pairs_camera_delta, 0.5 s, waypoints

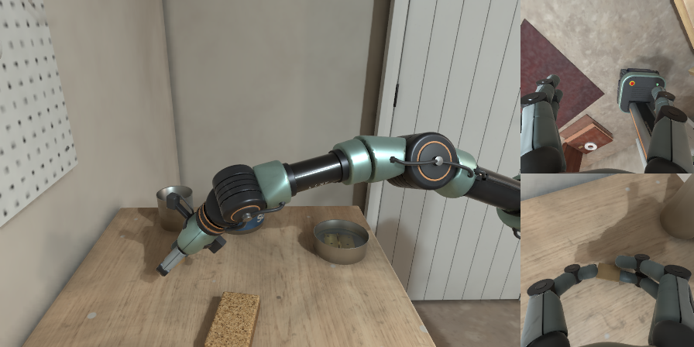R -171 164 695, -58 57 58, 38 -44 81, 23, tips 0 -21 128, 12 18 129, -12 22 130. L 760 434 123, 1 92 39, -72 -27 64, 126, tips 0 75 145, 12 -74 147, -12 -74 147. Camera 446, 0 -92 -39

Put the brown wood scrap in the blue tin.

R: position x=+17 y=-17 z=-12 grip=-2 thumb thumb_x=+0 thumb_y=+0 thumb_z=+0 index index_x=+0 index_y=+0 index_z=+1 middle middle_x=+0 middle_y=-3 middle_z=-1 | L: position x=+0 y=+0 z=+0 rotation rx=+0.0 ry=+0.0 rz=+0.1
